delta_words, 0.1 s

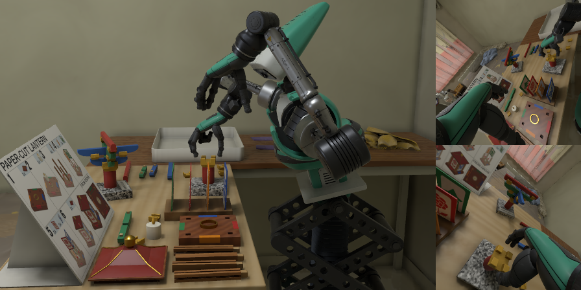R -35 368 1537, 0 100 1, -100 0 4, 62, tips 14 8 125, 24 85 126, 7 85 126, -10 40 66, -21 39 59. L 20 163 1162, 0 100 1, 83 0 -56, 96, tips 15 12 123, 21 -106 124, 4 -106 125, -13 -107 122, -28 -104 102. Base. Camera 498, 0 22 98, 100 0 0

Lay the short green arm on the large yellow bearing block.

R up 28 tipaway 0 open 1t500500500i500500500m500500500r500500500l500500500 B500500500
